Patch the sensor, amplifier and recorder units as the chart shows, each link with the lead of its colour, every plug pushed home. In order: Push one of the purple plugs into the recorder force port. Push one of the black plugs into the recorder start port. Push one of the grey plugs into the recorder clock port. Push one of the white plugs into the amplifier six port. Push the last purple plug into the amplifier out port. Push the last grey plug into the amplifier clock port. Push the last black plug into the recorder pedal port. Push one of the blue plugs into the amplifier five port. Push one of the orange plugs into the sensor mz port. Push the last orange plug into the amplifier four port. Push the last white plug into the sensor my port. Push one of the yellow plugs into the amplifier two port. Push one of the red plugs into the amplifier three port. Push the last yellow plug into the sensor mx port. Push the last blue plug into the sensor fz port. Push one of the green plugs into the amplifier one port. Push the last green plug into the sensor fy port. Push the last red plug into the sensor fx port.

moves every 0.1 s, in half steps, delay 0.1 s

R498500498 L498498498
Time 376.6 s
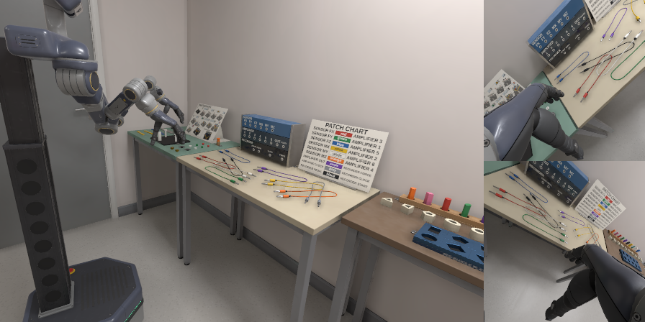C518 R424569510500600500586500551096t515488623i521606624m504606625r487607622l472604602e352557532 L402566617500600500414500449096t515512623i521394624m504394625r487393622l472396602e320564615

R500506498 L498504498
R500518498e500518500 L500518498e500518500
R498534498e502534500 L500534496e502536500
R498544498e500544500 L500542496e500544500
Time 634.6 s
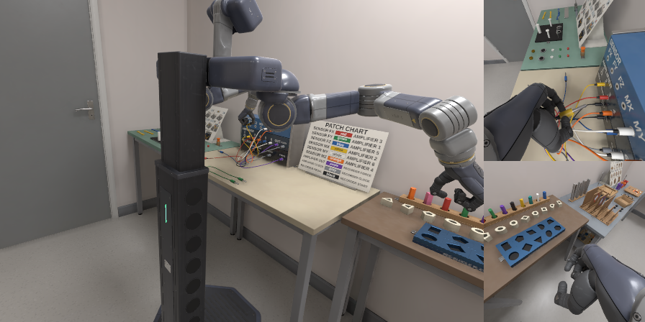C518 R626564387502590544590518460011t517529606i518565608m506543574r490540566l479539559e598510448 L514569636540589523583476449001t519464606i519441608m506455562r490457555l478458550e523496536

L498506534498536498500t501492496i501509495e484494544
L504512538500534498500t501490495i502510494
L520530542500524498500t501488494i502512493
L534546544500512498500t502486493i503514492
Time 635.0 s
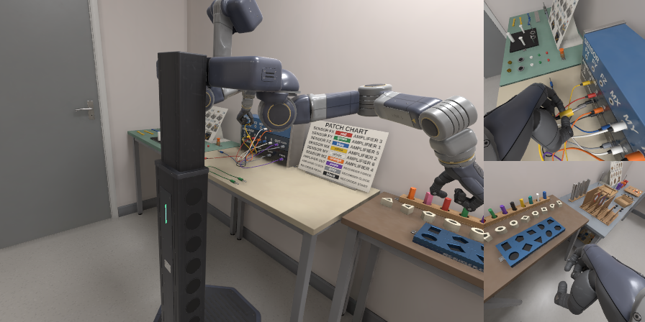C518 R626564387502590544590518461011t517529606i518565608m506543574r490540566l479539559e598511448 L516571644546588511566474430001t519464605i518442607m506455562r490457555l478458550e520496547

L538540540500504500500t501488494i502512493
L532520532t502486493i503513492
L516506516t502487493
Lt501492496i502509495m500500499r500499500
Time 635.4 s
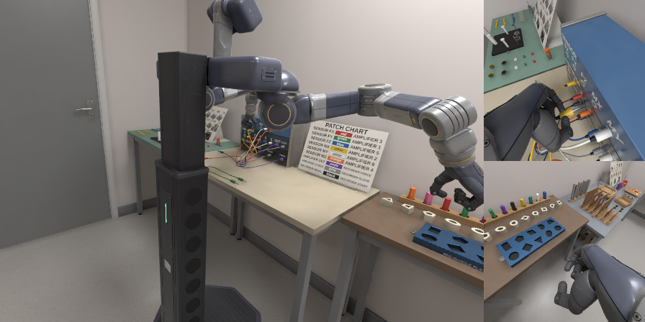C518 R626564387501590544590518461011t517529606i518565608m506543574r490540566l479539559e598511448 L524578652546588509564474428001t519464605i518442607m506455562r490457555l478458550e520504553

hold
Lm501500500
hold
L500500500
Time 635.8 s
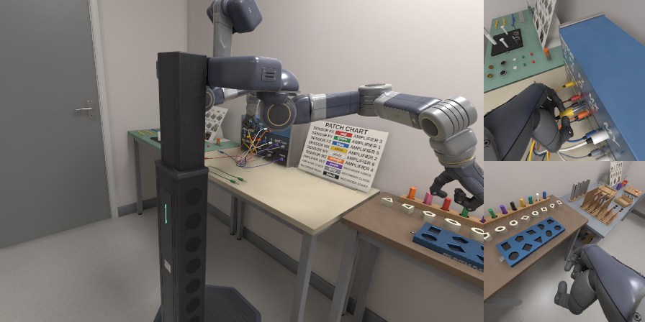C518 R626564387502590544590518460011t517529606i518565608m506543574r490540566l479539559e598511447 L524578652546588510564474428001t519464606i519442607m507455562r490456556l478458550e520504552

L502498498
L504496498
L504496500
L504498502
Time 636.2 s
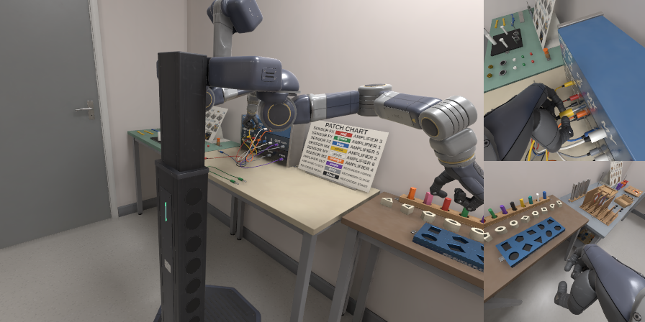C518 R626564387502590544590518460011t517529606i518565608m506543574r490540566l479539559e598511448 L525578652546588510564474428001t519464606i519442607m507455562r490456556l478458550e520504552

L504500504
L502500506500502500500
L502498508
L502498506498502502500
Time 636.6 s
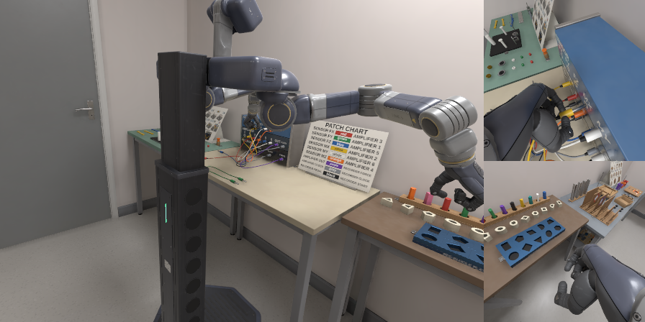C518 R626564387502590544590518460011t517529606i518565608m506543574r490540566l479539559e598511448 L526578653546588509564474427001t519464606i519442607m507455562r490456556l478458550e520505553

L502500506
L504500506498502500500
L502498506
L502498506
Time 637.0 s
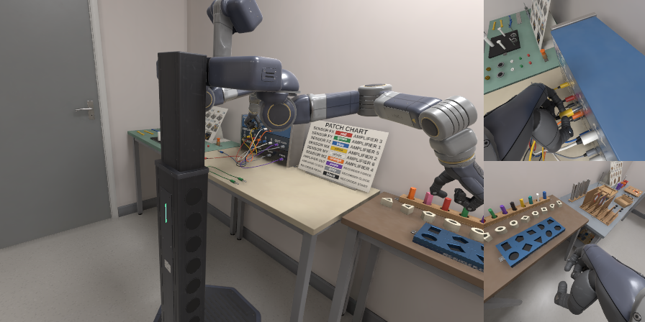C518 R626564387502590544590518460011t517529606i518565608m506543574r490540566l479539559e598511448 L527578654545589507563474427001t519464605i519442607m507455562r490456556l478458550e519506555

L504498506
L506500506t501489495i502511494
Lt502487493i503513492
Lt502485492i503515491
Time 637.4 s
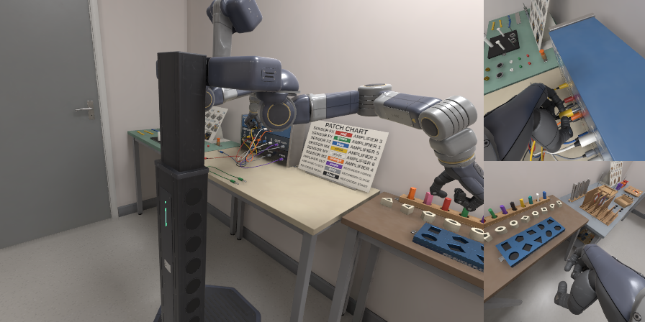C518 R626564387502590544590518461011t517529606i518565608m506543574r490540566l479539559e598511448 L528578655545589507563474427001t518464605i518442607m507455562r490456556l478458550e519507555

L504498502t503483491i504516490
Lt503481489i504518488
Lt503480488i504519487
L508498504
L510498506
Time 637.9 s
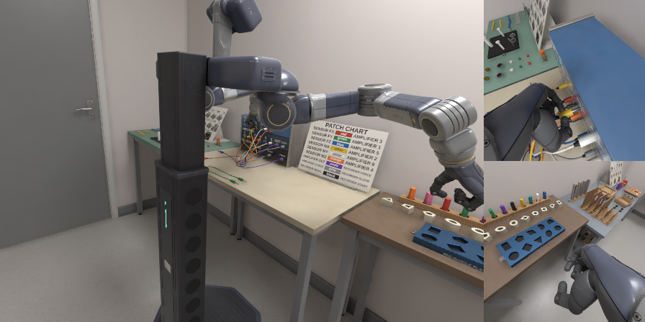C518 R626564387502590544590518460011t517529606i518565608m506543574r490540566l479539559e598511448 L529578656545589508563474427000t518464605i519441607m507455562r490456556l478458550e519507555

L508498506
L510496508
L512496510
L514498510
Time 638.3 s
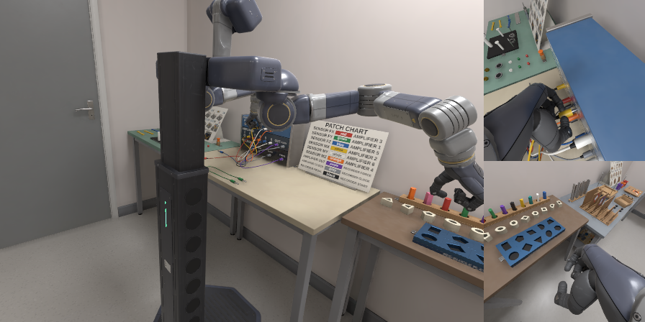C518 R625564387502590544590518461011t517529606i518565608m506543574r490540566l479539559e598511448 L529578657545589507563474427000t517463605i519441607m507455562r490456556l478458550e519508557

L518498514
L522498516
L526498520
L526498520
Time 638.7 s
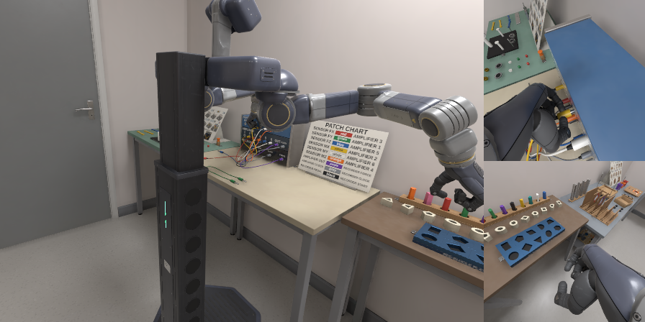C518 R625564387502590544590518461011t517529606i518565608m506543574r490540566l479539559e598511448 L532578658545589508564474427000t515463605i519441608m507455562r490456556l478458550e518510558

L518498512
hold
hold
hold
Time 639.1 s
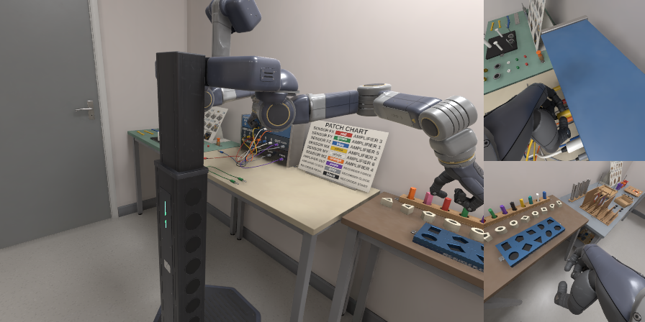C518 R625564387502590544590518461011t517529606i518565608m506543574r490540566l479539559e598511448 L532578659545589507564474428000t515463605i519441607m507455562r490456556l478458550e518511559

R496500532500498498500 L510498504t504484491i503516490
R492502566498496498500 L504498500t502494497i501507497
R491502592498494496500 L504498500t500501500i500500499
R487502606498492496500e471492598 L502494498t500502501i500498500
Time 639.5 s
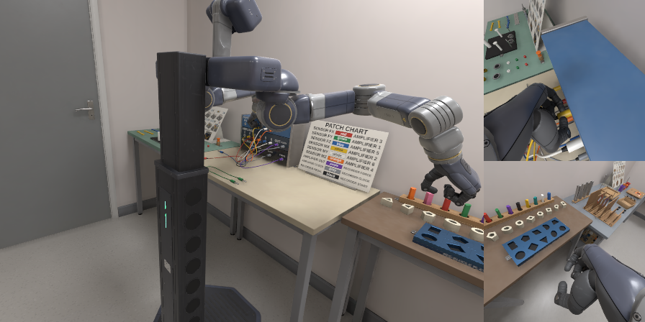C518 R625564399502590543592515463011t517529606i518565608m506543574r490540566l479539559e596511460 L532577659545589508563474427001t515464605i518441608m507455562r490456556l478458550e518510558

R485502614498490496500 L494474490t500503501i500497500
R483502616500490496500 L478450480500500500500t500504500i500497500
R483504614500490496500e437500608 L454436468502496500500t501505501i499497499m500501505r500501502l500501501
R485504614500490496500e425500604 L428438462502490500500m499501506r500503504l501502505
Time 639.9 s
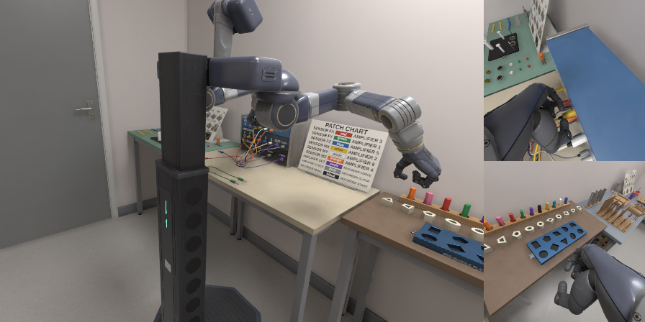C518 R622565426502591542594512469011t517529606i518565608m506543574r490540566l479539559e585510483 L528569655545589509564474427008t515469606i518436608m507455563r490457556l478459551e519502553

R485504616500490496500e413506601 L406458469500478502500t502503501m499500506r500503507l501501504
R485504618498490496500e399508595 L390482479500466502500m499500506r500501503l501501506
R485504620498490496500e387506587 L384496487502462502500m500500505r500500502
R485504620500492494500e380510571 L384500489502460504500m500501504r500500502l500501504
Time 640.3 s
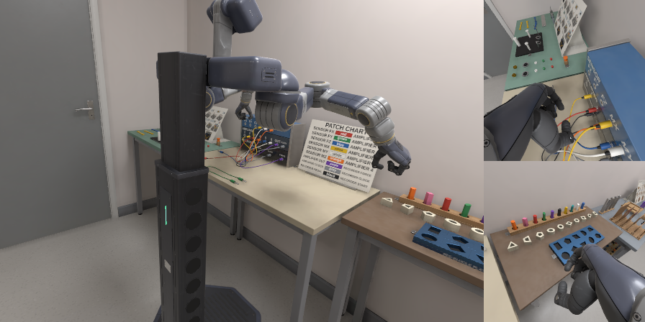C518 R619567452502591541597508476011t517529606i518565608m506543574r490540566l479539559e563511504 L505563650541589520579476443011t517471607i517434607m506456572r490459561l479461557e519496549

R485504620500492494500e374514557 L384502487502460504500m500500502l500500502
R485504618500490496500e374514545 L382502485502460504500m500500502r500500502
R487504618500490496500e382516529 L384500487502460502500m500500501r500500502
R487504616500490494500e388514517 L386500487502460502500r500500502
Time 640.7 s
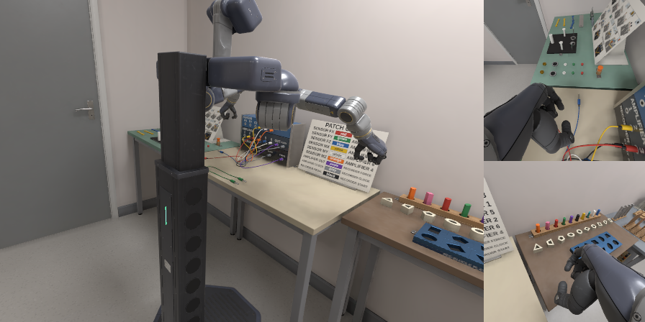C518 R616568479503591540598505483011t517529606i518565608m506543574r490540566l479539559e535514515 L478563648531589533593478470011t517472607i517434607m506457574r490459564l478461559e518498552

R487504616500490494500e398512507 L386500487500460504500
R487504612500492496500e414512499 L386502487500460504500r500500501
R489504596500494496500e430514496 L386500487500460504500
R490502576500494496500e454508494 L392500487500462504500
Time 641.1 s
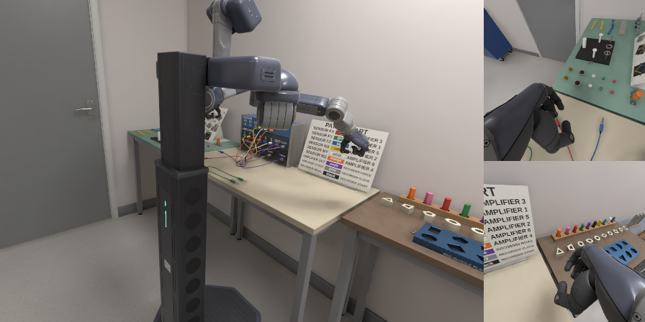C518 R613569504504592540599501489011t517529606i518565608m506543574r490540566l479539559e515517515 L452564646518590540598481500011t517472607i517434607m506457574r490459566l478461559e514502561

R494502540 L408500487502468504500
R498500510 L428498488502474504500
L460498492500484502500
hold
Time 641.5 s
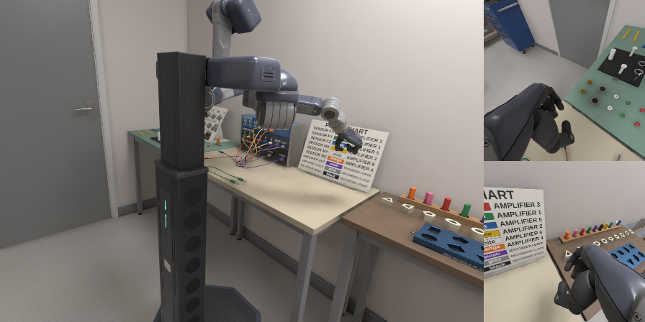C518 R612569510504592540600500491011t517529606i518565608m506543574r490540566l479539559e512517515 L436564645508590543597482519011t517472607i517434607m506457574r490459566l478461559e510506568

hold
hold
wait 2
R500500494 L500496496
R502500492 L502494494
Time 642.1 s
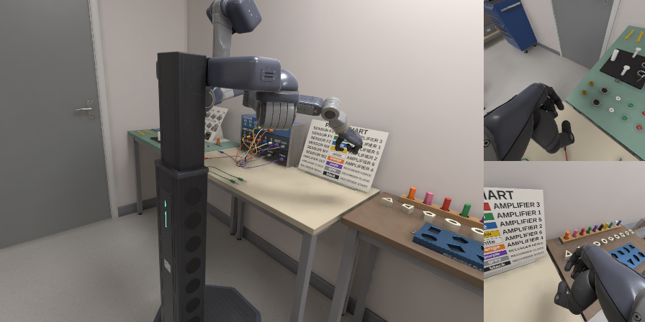C518 R612569510504591540600500491011t517529606i518565608m506543574r490540566l479539559e512517515 L436564645507590543597483519011t517472607i517434607m506457574r490459566l478461559e510506568

hold
hold
hold
hold
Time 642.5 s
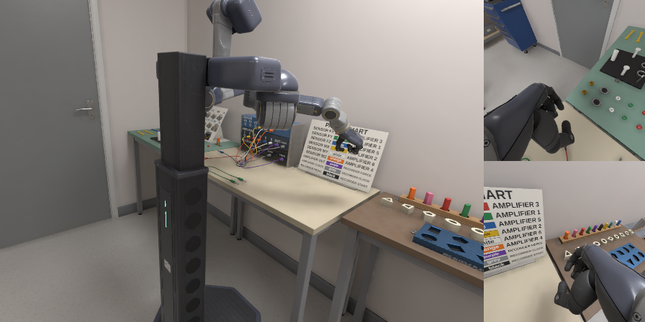C518 R613569509504591540600500491011t517529606i518565608m506543574r490540566l479539559e512517515 L436564644507590543597483519011t517472607i517434607m506457574r490459566l478461559e510505568

B502504505
B504511514
B508520524
B511529534
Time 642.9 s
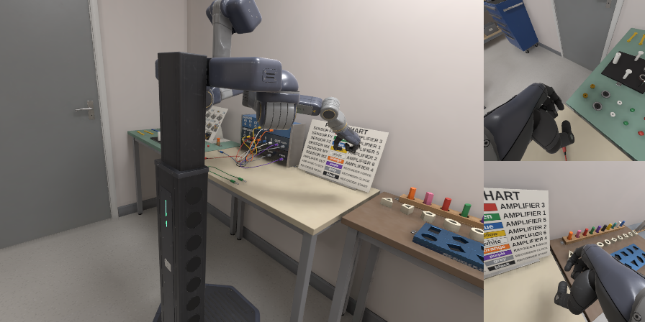C518 R611569515502591541600500494011t517529606i518565608m506543574r490540566l479539559e510517518 L431563645506590544596483522011t517472607i517434607m506457574r490459566l478461559e507505571

B513537543
B515544551
B517550558
L496500498 B519555564
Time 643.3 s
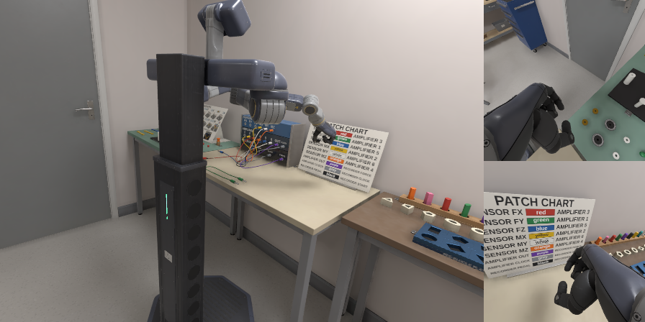C518 R592569558496591540599500510011t517529606i518565608m506543574r490540566l479539559e492517544 L392564656499590544591483538011t517472607i517434607m506457574r490459566l478461559e479505596

B520558569
B520561572
B520562574
B521562573
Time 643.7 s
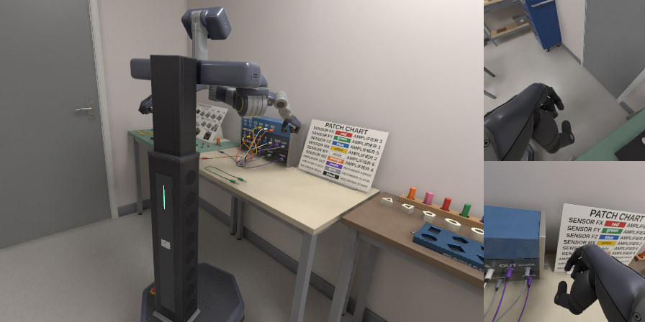C518 R556569607487592538595500532011t517529606i518565608m506543574r490540566l479539559e462517571 L340564660489590542580483557011t517472607i517434607m506457574r490459566l478461559e439505619

B520561572
B519559569
B518555564
B517550559
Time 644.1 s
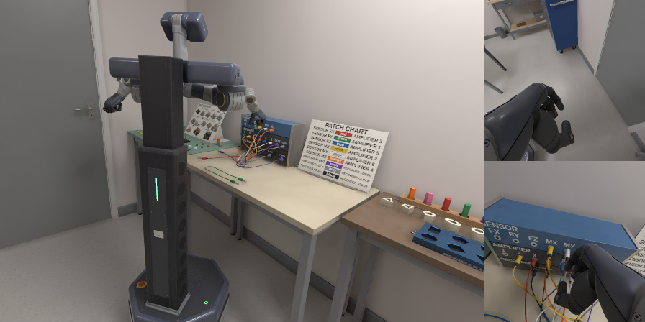C518 R512569647479592534586500552011t517529606i518565608m506543574r490540566l479539559e428517591 L290564651481590539566483573011t517472607i517434607m506457574r490459566l478461559e395505633

B515543552
B513536543
B511529534
R506500496 B508521525
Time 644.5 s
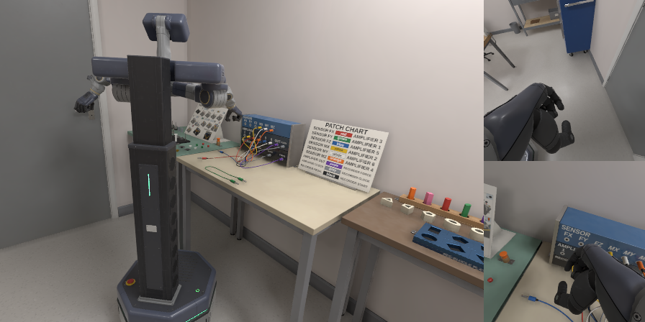C518 R480569666475592531578500563011t517529606i518565608m506543574r490540566l479539559e404517600 L259564640475590536556483581011t517472607i517434607m506457574r490459566l478461559e366505637

B505512515
hold
hold
R510524496 B500500500
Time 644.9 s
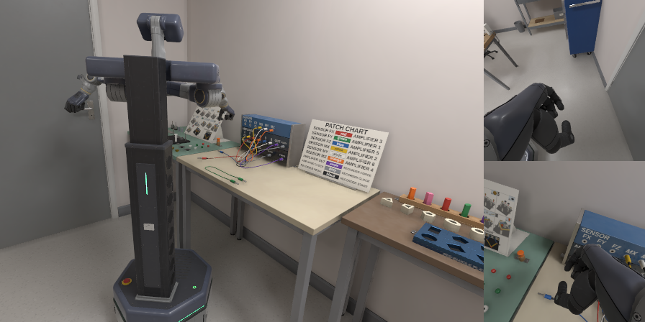C518 R473569670474592531576500565011t517529606i518565608m506543574r490540566l479539559e400517602 L253564637474590536553483583011t517472607i517434607m506457574r490459566l478461559e361505637

R510552496
R508574496
R510588496500502500500e512562512
R512598496e512564508
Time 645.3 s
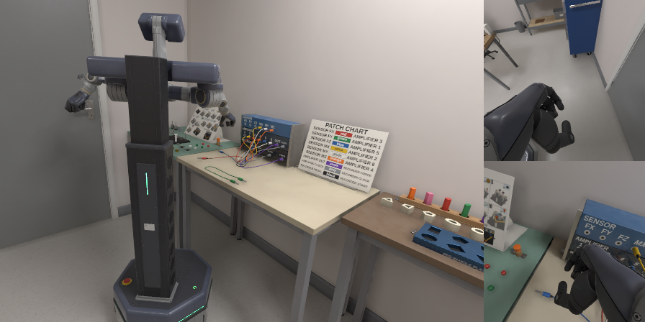C518 R476585669474592530576500565011t517529606i518565608m506543574r490540566l479539559e401528604 L253564637474590535553483583011t517472607i517434607m506457574r490459566l478461559e360505637

R508602498e510570500
R502598500e512570494
R498588502502500500500e510560490
R496572500
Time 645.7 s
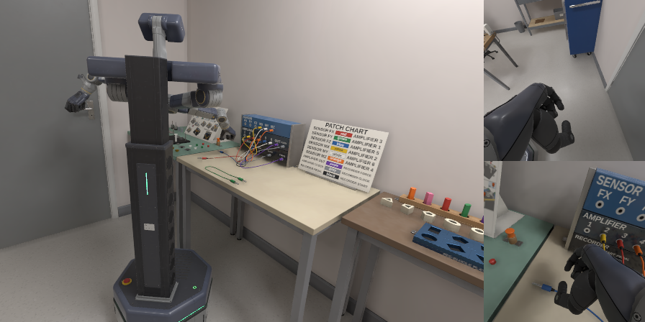C518 R476606670473591531576500565011t517529606i518565608m506543574r490540566l479539559e403543603 L254564637474590535553483583011t517472607i517434607m506457574r490459566l478461559e360505637

R498554500
R500528500
hold
hold
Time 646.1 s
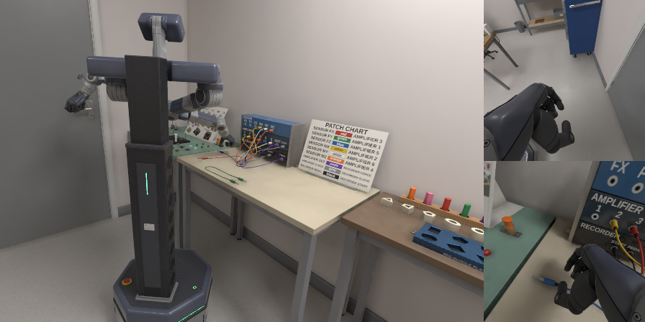C518 R476614670474591531576500564011t517529606i518565608m506543574r490540566l479539559e404548601 L253564637474590535553483583011t517472607i517434607m506457574r490459566l478461559e360505637

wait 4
R500498500
hold
hold
R502500498
R502504498
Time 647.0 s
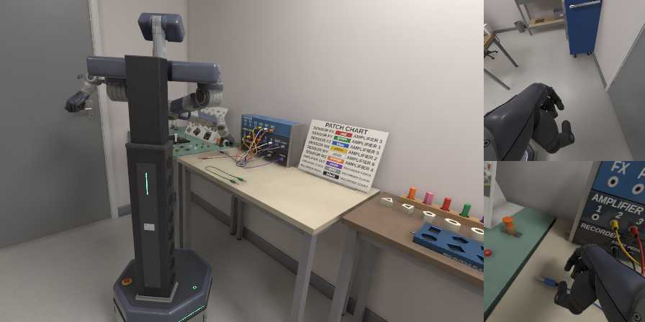C518 R475614670474591531576500564011t517529606i518565608m506543574r490540566l479539559e404548601 L253564637474590535553483583011t517472607i517434607m506457574r490459566l478461559e360505637

R498520504500496500500
R494536510500490500500
R490546514500492500500
R486548516500496500500t500501500
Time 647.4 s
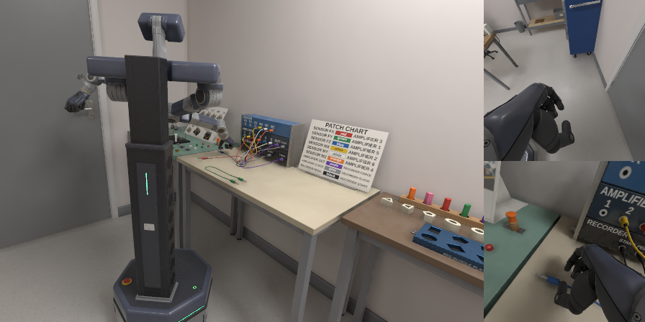C518 R474621673472591530573500568011t517529606i518565608m506543574r490540566l479539559e406554601 L253564637474590535553483583011t517472607i517434607m506457574r490459566l478461559e360505637

R490540510t500503499i500497499m500500499
R496526504t500502500i500498500m500501500
R498514500t501504499i501496498m500500499r500500499l500500499
Rt500499500i500500501m500500501r499500500l500499500
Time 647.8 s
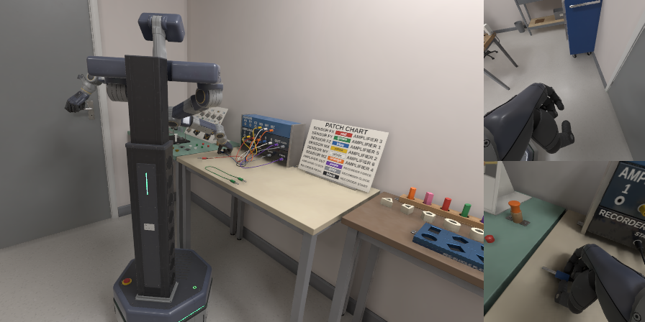C518 R472627674472591530573500568007t517531605i518563607m506543574r490540566l479539559e407557600 L253564637474590536553483583011t517472607i517434607m506457574r490459566l478461559e360505637

Rt500501500i500498499m500500499r500500499
R502502500t500504499i500495498m500500497r500500498l500500498
Rt501512496i502488495r500500497
Rt502519491i503483491m500500497r500500497l501500497
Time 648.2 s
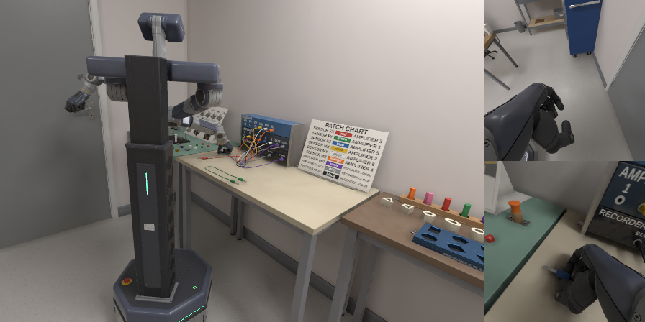C518 R472627674472591530573500569002t518535604i519559605m507543571r490540564l479539558e408557600 L253564637474590535553483583011t517472607i517434607m506457574r490459566l478461559e360506637

Rt502518491i503484491m500500497r500500497l501501497
Rt502519490i503483490m500500497r500500497
Rm500500497r500500497l500501498
Ri503482489m500500497r500501497l500500498
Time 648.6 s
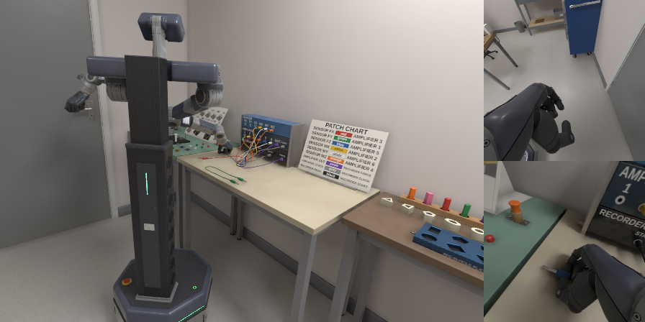C518 R472627674472591530573500568000t518537605i519559606m507543568r490540560l479540554e408557600 L253564637474590535553483583011t517472607i517434607m506457574r490459566l478461559e360505637

Rm500500497l500500498
hold
Rm500501498r500501498l500501498
Re504522488
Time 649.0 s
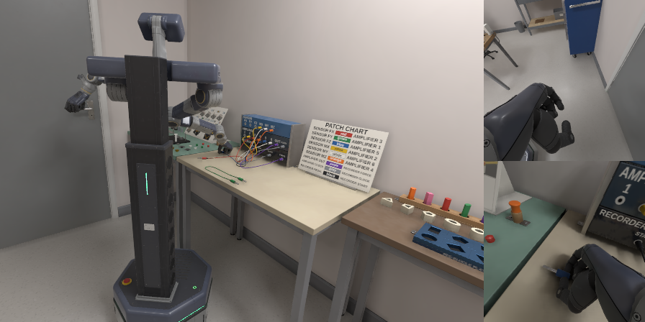C518 R472627675472591530573500569000t518537605i518559606m507544565r490541558l479540552e408557600 L253564637474590535553483583011t517472607i517434607m506457574r490459566l478461559e360505637

Re510550466
Rm500501499r499501499l500501499e516562456
Re522562454
Re528562454
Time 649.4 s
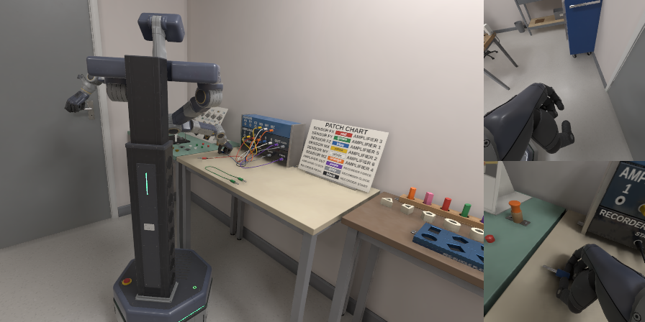C518 R472627674472591530573500568000t518537605i518559606m507545563r490542556l478542551e410569591 L253564637474590535553483583011t517472607i517434607m506457574r490459566l478461559e360505637

Re534562454
Re540560456
Re548556458
Re554552458
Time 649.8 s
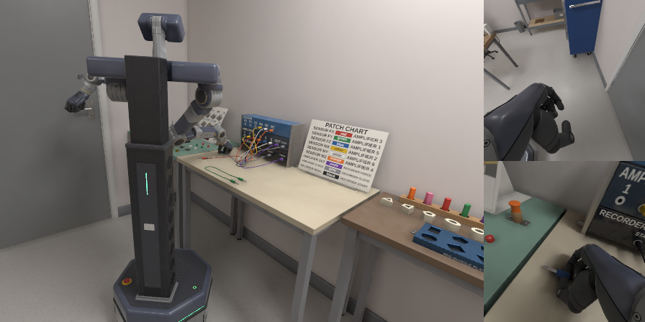C518 R472627674472591530573500568000t518537605i518559606m507545563r490542556l478542551e418582580 L253564637474590535553483583011t517472607i517434607m506457574r490459566l478461559e360506637

R502498498e554546464
R502482498e540530480
R500458498e514508500
R500430498t502514492i503485491m500500499r500501499e492490520
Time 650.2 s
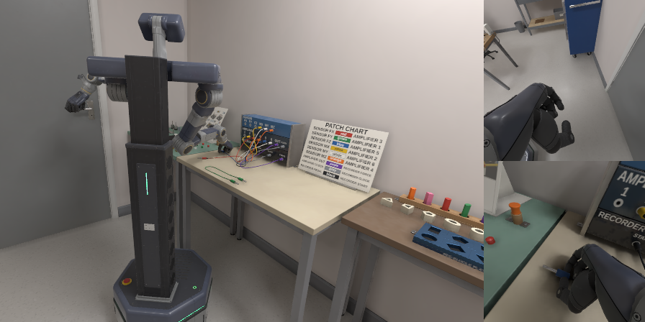C518 R472623674472591529573500568000t518537605i518559607m507545563r490542556l478542551e426588575 L254564637474590535553483583011t517472607i517434607m506457574r490459566l478461559e360506637

R500410498t501510495i502489494m500500498l500501499e482478534
R500400498t501506497i501492496e478472544
R502396496t502508496i502491495e476466550
R508398492502508500500t502510494i502489494m500500501l501499501
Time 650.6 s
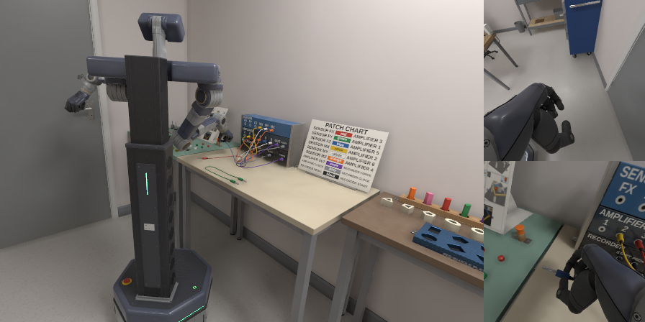C518 R472601674472591530573500568001t518536605i518559607m507545561r490543555l478543550e421582584 L253564637474590535553483583011t517472607i517434607m506457574r490459566l478461559e360506637

R512404486502518498500t502513493i503487493
R514426478502526498500t502515491i503485491r500500501
R516450474504532496500t502517490i504484490
R516468474504534494500t502519488i504482488
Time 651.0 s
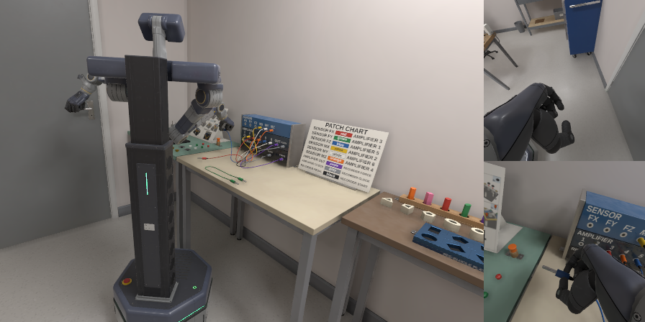C518 R475585670481591536585497553001t518536605i518558607m507545562r490543556l478542551e416576587 L253564637474590535553483583011t517472607i517434607m506457574r490459566l478461559e360506637

R518478476502536496500
R520480476502536496500t503518489i504482489
R520480478502534494500t502515492i503485492r500500499
R522478480500534494500t502514493i503486492
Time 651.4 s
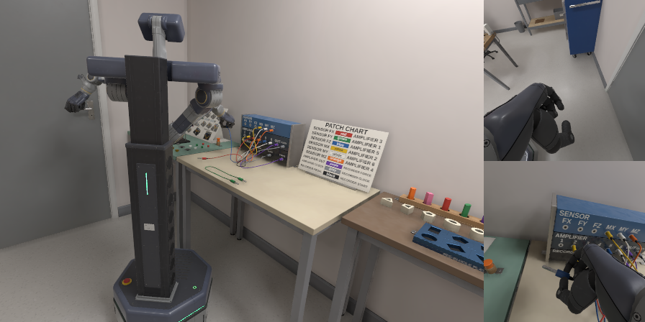C518 R479580666495591541596492528001t518536605i518558607m507545562r490543556l478542551e412575585 L253564637474590535553483583011t517472607i517434607m506457574r490459566l478461559e360506637

R524474482500536494500t502512494i503488493e486478512
R528472482500536494500t501509496i502491495e488476518
R528470484500534494500t501510495i500490494
R530468486500534494500t502509495i496491495
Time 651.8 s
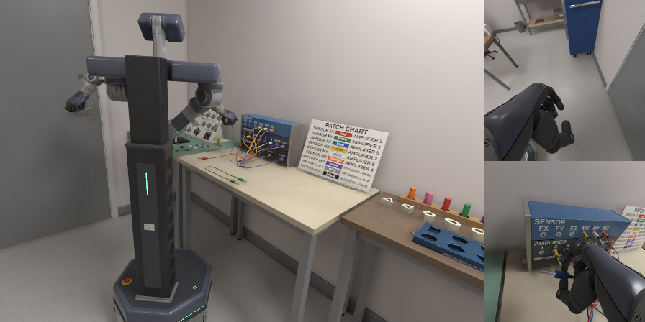C518 R486574662511591541599488501001t517536606i521558607m507545562r490543555l478542551e410570588 L253564637474590535553483583011t517472607i517434607m506457574r490459566l478461559e360505637

R532468488500534494500
R532472486500536496500
R530476486500536496500
R528480486498534494500
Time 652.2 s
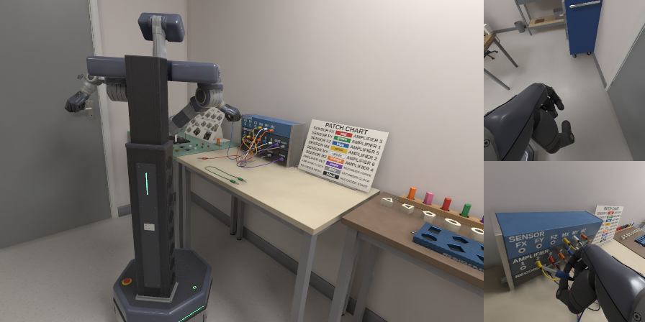C518 R493567659525590536595484474001t518535606i518558607m507545562r490543555l478542551e411566595 L253564637474590535553483583011t517472607i517434607m506457574r490459566l478461559e360505637

R528486484498534494500
R528492482498536494500e512486530
R526496482498534494500e512486530
R526504484496534496500
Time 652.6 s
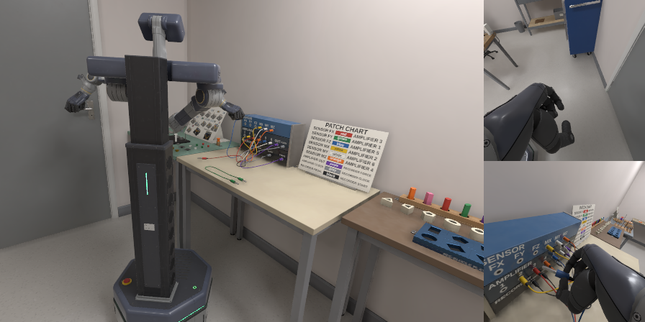C518 R499565656537589526584479450001t518535606i518558607m507545562r490543555l478542551e414563601 L253564637474590535553483583011t517472607i517434607m506457574r490459566l478461559e360506637

R528508484496536496500
R532516488496536496500
R538528496496532496500
R546544514498520498500
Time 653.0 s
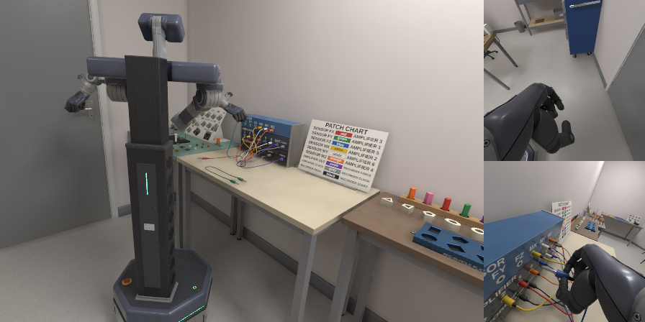C518 R506569653546588512567474430001t518535606i518558607m507545562r490543555l478542551e420563609 L253564637474590535553483583011t517472607i517434607m506457574r490459566l478461559e360506637

R550556530500508500500e540498530
R546542534t502511495
R536520528500500500500t502513493i502488493
R520504514t503515492i503486492
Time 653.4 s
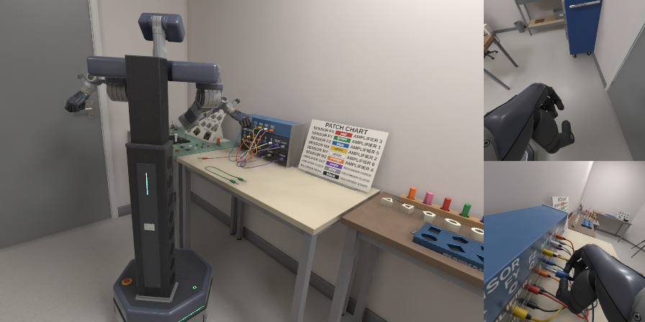C518 R516578660546588509564474428001t518535606i518558607m507545562r490543555l478542551e428562615 L254564637474590535553483583011t517472607i517434607m506457574r490459566l478461559e360505637

R506500502t502511495i502490495
Rt502510496i502491496
hold
Rt501510495
